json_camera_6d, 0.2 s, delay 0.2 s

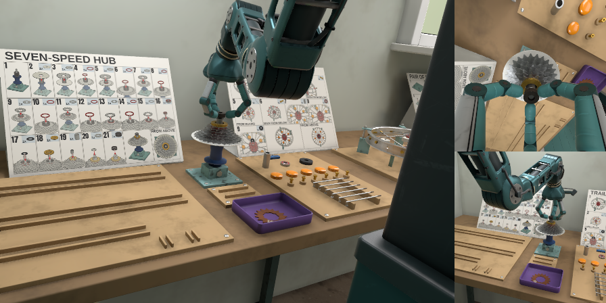R -19 -83 923, -12 94 32, 41 34 -85, 27, tips 0 -22 136, 19 11 135, -19 11 135. Base. Camera 367, 11 -94 -32
{"arm": {"position": [-0.019, -0.083, 0.923], "rotation": [0.905, -0.034, 0.424, 0.410, 0.340, -0.847], "gripper": 0.027, "thumb": [0.000, -0.022, 0.136], "index": [0.019, 0.011, 0.135], "middle": [-0.019, 0.011, 0.135]}, "base": [0.000, 0.000, 0.000]}

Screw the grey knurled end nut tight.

{"arm": {"position": [-0.017, -0.081, 0.922], "rotation": [0.424, -0.243, 0.872, 0.899, 0.225, -0.375], "gripper": 0.029, "thumb": [0.000, -0.023, 0.137], "index": [0.020, 0.011, 0.136], "middle": [-0.020, 0.012, 0.136]}, "base": [0.000, 0.000, 0.000]}
